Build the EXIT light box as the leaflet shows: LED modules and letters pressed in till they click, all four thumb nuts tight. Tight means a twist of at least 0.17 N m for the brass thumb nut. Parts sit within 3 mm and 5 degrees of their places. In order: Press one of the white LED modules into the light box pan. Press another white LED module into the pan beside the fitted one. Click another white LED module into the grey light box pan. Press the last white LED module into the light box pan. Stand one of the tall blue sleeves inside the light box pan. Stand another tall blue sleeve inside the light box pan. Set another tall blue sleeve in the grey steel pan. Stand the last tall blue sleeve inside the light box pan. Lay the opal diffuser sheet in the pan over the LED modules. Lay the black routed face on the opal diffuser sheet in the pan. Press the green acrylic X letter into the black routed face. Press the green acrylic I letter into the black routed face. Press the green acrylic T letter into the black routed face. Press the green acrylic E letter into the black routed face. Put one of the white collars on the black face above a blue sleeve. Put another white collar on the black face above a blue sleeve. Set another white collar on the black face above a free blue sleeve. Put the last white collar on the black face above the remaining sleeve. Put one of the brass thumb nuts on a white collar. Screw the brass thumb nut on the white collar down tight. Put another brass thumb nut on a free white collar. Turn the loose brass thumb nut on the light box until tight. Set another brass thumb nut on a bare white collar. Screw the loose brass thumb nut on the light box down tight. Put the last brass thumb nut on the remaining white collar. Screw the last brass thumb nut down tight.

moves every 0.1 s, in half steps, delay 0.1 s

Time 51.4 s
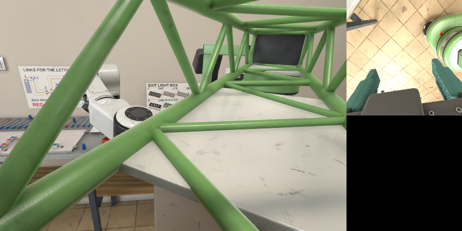C522 R444589411500600500589500454094e482548340

hold
R500496500
R500486500e500488500
R500474500e500474500
R500462500e500462500
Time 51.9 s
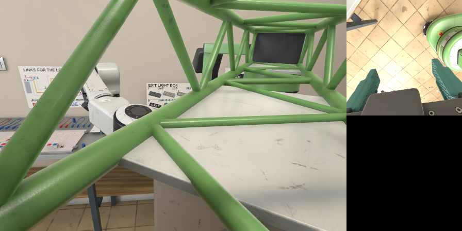C522 R444587411500600500589500454094e482547340

R500454500e500456500
R500446500e500452500
R500448500e500452500
R500452500e500452500
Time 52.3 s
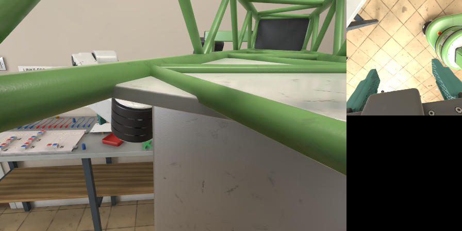C522 R444578411500600500589500454094e482538340

R500456500e500454500
R500454500e500456500
R501454498e500456500
R500456500e500456500
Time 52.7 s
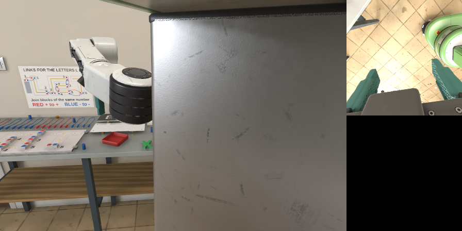C522 R444567411500600500589500454094e482528340

R500456500e500456500
R500458500e500458500
R500460500e500460500
R500460500e500460500
